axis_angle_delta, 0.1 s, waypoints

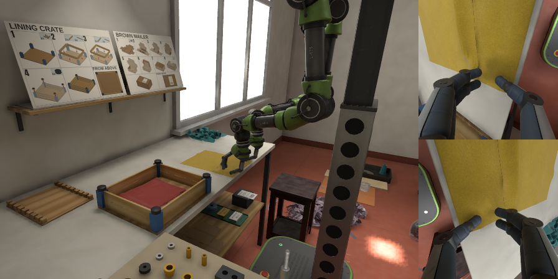R 377 -25 27, 50 0 -87, 87 0 50, 23, tips 0 -21 146, 12 20 146, -12 20 146. L 369 169 26, 50 0 -87, -87 -1 -50, 23, tips 0 21 145, 12 -20 146, -12 -20 146. Base. Camera -158 1223 553, 49 -81 -31, -85 -52 2

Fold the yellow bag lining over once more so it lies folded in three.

right position: -0.3 0.0 2.9; rotation: 0.29 -0.96 -0.01 0.2; gripper: 2.5; thumb: 0.0 -0.2 0.1; index: 0.0 0.0 0.0; middle: 0.0 0.0 0.0
left position: -0.3 0.1 2.9; rotation: 0.93 0.05 0.37 0.3; gripper: 2.6; thumb: 0.0 0.1 0.0; index: 0.0 0.0 0.0; middle: 0.0 0.0 0.0
base: 0.0 0.0 0.0
